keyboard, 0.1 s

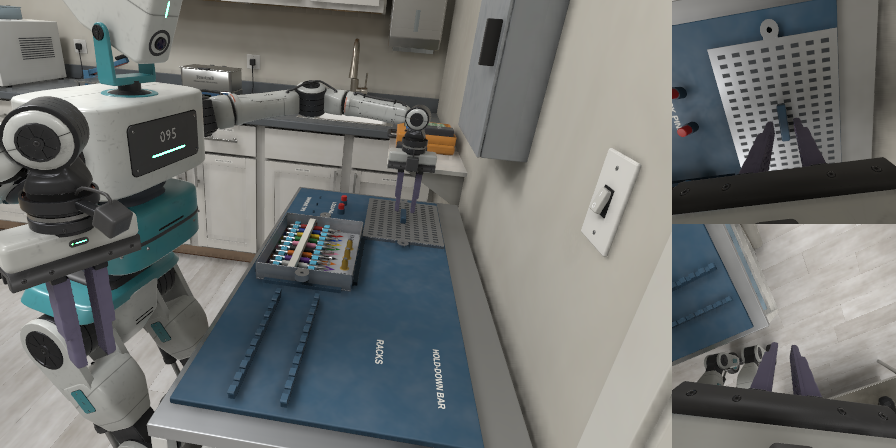R -266 374 411, 0 100 0, -63 0 -78, 22. L 235 472 1171, 0 100 0, 99 0 -14, 34. Base. Camera 533, 3 42 91, 100 -7 0

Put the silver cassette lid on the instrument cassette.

L> f8
